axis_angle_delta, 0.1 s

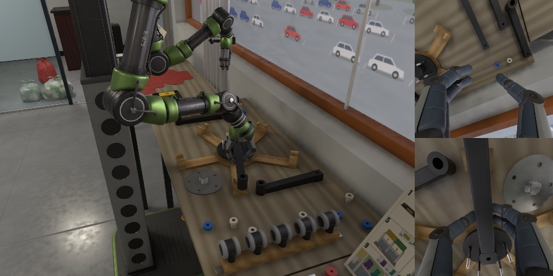R 310 -194 92, -6 -1 -100, -95 32 5, 21, tips 0 -19 144, 12 19 146, -12 19 146. L 451 299 294, 0 0 -100, 58 81 0, 41, tips 0 30 145, 12 -29 147, -12 -29 147. Base. Camera -82 -1074 740, 25 83 -50, 95 -31 -3

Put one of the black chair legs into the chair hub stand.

right position: 0.0 0.0 -2.0; rotation: -0.90 -0.44 -0.05 0.1; gripper: 0.6; thumb: 0.0 3.1 -1.6; index: 0.0 -2.9 -1.4; middle: 0.0 -2.9 -1.5
left position: 0.0 0.0 0.0; gripper: 4.2; thumb: 0.0 0.0 0.0
